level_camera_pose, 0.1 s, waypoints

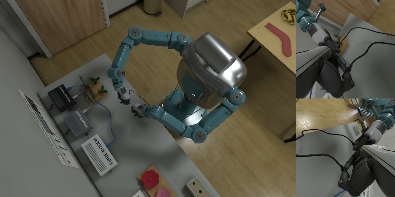R -94 1257 479, -21 95 -25, 70 -3 -71, 2, tips 17 34 106, 19 56 108, 7 45 62. L -8 1253 394, -26 94 -21, 71 4 -70, 0, tips 20 -35 106, 19 -55 107, 6 -45 62. Base. Camera 2182, 5 93 38, 100 -6 0
R476814370479595475570497429002t500500500i500500500m500500500 L498813348474594479571504430000t500500500i500500500m500500500 B500500500

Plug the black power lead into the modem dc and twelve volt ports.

R476814370479595475570497429000t502510495i503489493m500500499 Lt500490495i501510494m500500499
